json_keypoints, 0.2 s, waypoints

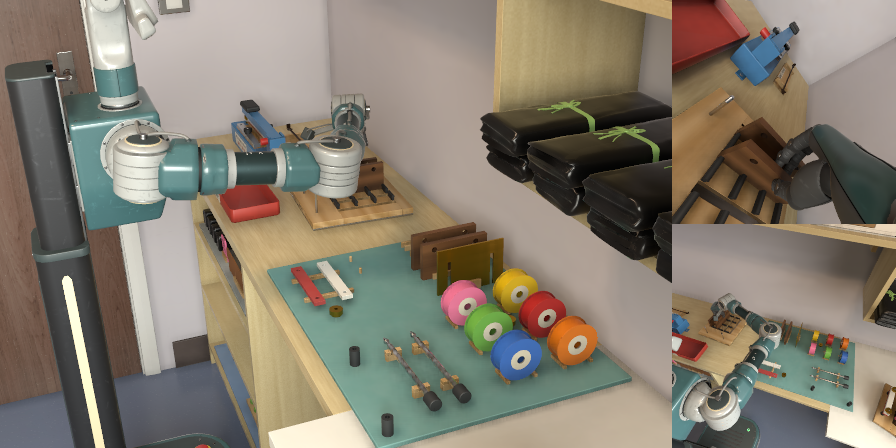R 586 221 86, 29 5 -96, 7 99 8, 7, tips 14 36 125, 24 58 125, 6 58 125, -10 43 56, -22 41 51. Base. Camera -56 -1569 833, 28 86 -43, 94 -33 -4
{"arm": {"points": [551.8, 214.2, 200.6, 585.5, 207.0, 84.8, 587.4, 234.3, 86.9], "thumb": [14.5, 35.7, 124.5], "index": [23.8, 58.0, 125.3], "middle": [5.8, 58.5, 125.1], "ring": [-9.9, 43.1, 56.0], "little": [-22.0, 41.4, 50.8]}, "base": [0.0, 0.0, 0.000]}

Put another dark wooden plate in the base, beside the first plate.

{"arm": {"points": [551.6, 215.3, 196.2, 585.7, 211.1, 80.8, 587.2, 231.0, 82.2], "thumb": [14.9, 47.7, 120.6], "index": [22.4, 51.2, 122.9], "middle": [6.1, 53.2, 123.3], "ring": [-10.0, 43.3, 55.9], "little": [-21.6, 41.4, 50.7]}}
